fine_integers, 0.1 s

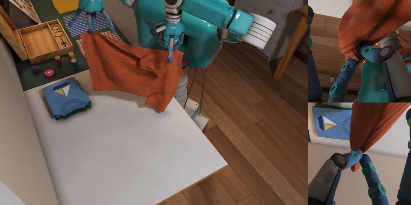R 484 -134 425, 13 -6 -99, 89 45 9, 0, tips 0 -4 125, 75 0 122, 0 8 128, -81 0 120. L 354 130 357, 0 0 -100, 44 -90 0, 2, tips 0 8 123, 75 0 122, 0 -7 123, -76 0 122. Base. Camera 1077 497 982, -55 -34 -76, -53 85 0
48413,-13375,42469,15743,25551,324,0,0,-408,12453,7546,0,12158,0,809,12762,-8092,0,12004,35439,12957,35660,30579,7153,4,217,0,831,12311,7522,0,12187,0,-726,12286,-7572,0,12183,0,0,0

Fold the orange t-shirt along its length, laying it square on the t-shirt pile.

45450,-13020,42621,17863,24450,210,0,0,676,11852,7562,0,12177,0,-1241,11667,-8496,0,11767,36483,15067,35825,31054,4872,118,7,0,54,11896,7613,0,12204,0,334,11621,-7538,0,12198,-21,0,-3
